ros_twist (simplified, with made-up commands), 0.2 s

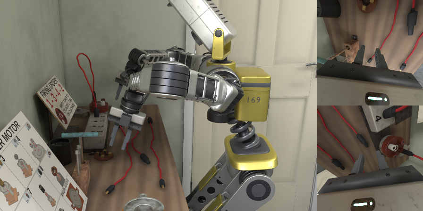R 448 -247 925, 36 -5 -93, 93 -2 36, 35. L 381 212 905, 32 6 -95, -95 -1 -32, 30. Base. Camera 178 1226 1351, 7 -95 -29, -100 -7 0

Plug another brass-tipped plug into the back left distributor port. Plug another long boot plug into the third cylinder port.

right_twist: {linear: {x: 0.007, y: 0.039, z: -0.068}, angular: {x: -0.61, y: 0.23, z: 0.35}}
right_gripper: {position: 0.035}
left_twist: {linear: {x: -0.019, y: 0.181, z: -0.052}, angular: {x: 0.56, y: 0.03, z: -0.24}}
left_gripper: {position: 0.030}
cmd_vel: {linear: {x: 0.000, y: 0.000}, angular: {z: 0.00}}
